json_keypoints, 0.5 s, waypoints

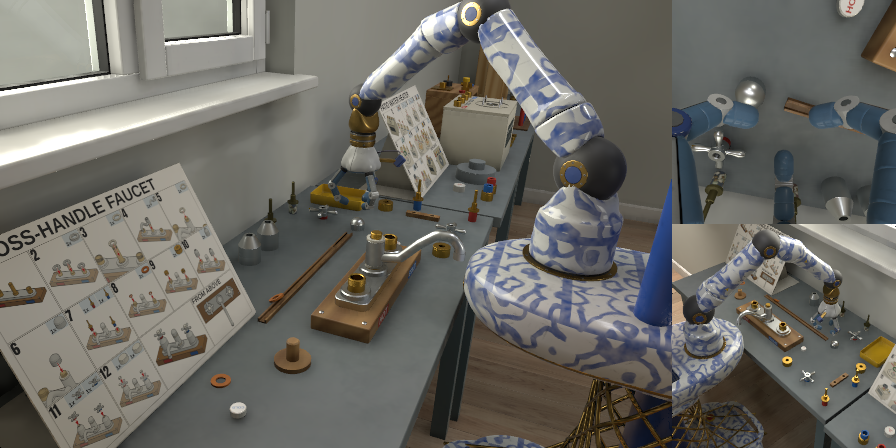R 531 -202 80, 0 0 -100, 19 98 0, 46, tips 0 -31 133, 27 15 133, -27 15 133. Base. Camera 127 1008 556, 33 -86 -38, -93 -37 5
{"arm": {"points": [531.3, -201.8, 199.6, 524.9, -233.9, 79.5, 537.4, -169.2, 79.6], "thumb": [0.0, -31.2, 132.5], "index": [26.7, 15.4, 132.8], "middle": [-26.7, 15.4, 132.5]}, "base": [0.0, 0.0, 0.000]}

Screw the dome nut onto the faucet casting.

{"arm": {"points": [547.4, -236.5, 169.7, 542.3, -269.3, 49.8, 554.5, -205.1, 49.5], "thumb": [0.0, -30.5, 132.5], "index": [26.0, 14.9, 132.7], "middle": [-26.8, 15.4, 132.5]}, "base": [0.1, 0.1, 0.000]}
